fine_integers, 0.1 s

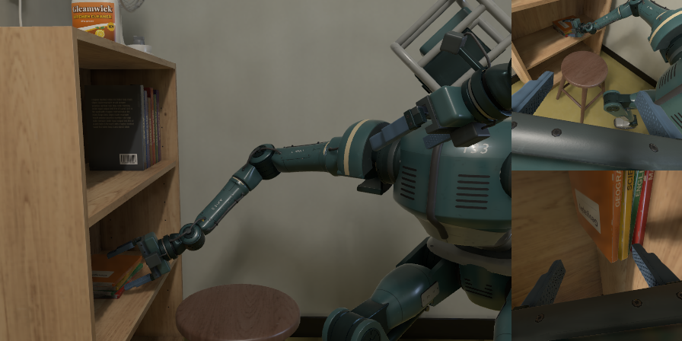R 468 -698 74, 78 -50 -39, -34 18 -92, 91. L 366 55 464, -14 -87 -48, -98 18 -4, 110. Camera 996 397 528, -67 -72 -16, -73 68 0
46847,-69801,7389,-11161,19624,-13275,9059,36563,5452,46355,13842,-17067,8684,11000

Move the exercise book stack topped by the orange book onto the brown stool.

48022,-70866,7323,-11162,19632,-13267,9059,36570,5448,46347,13843,-17066,8681,11000
